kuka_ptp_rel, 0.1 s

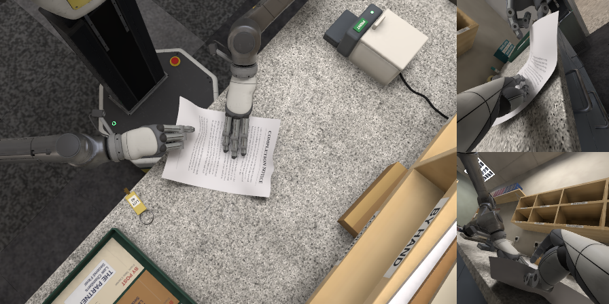R joints -15 51 -30 132 128 -6 -80, 370 -114 82, 37 70 -61, 58 34 74, 13, tips 15 30 134, 17 71 135, 7 47 80, -11 44 71. L joints 56 42 -114 116 -17 -46 77, 433 28 -21, 23 1 -97, -46 88 -10, 38, tips 31 -106 98, 29 -155 104, 5 -166 110, -19 -156 106. Torso joints 849. Camera 623 -233 953, -15 17 -97, 75 66 -1

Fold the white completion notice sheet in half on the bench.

R: GRIP(7.9)
R: SET_thumb({thumb_x 0.4, thumb_y 1.5, thumb_z 0.0})
R: SET_index({index_x 0.1, index_y -3.8, index_z 0.1})
L: GRIP(42.0)
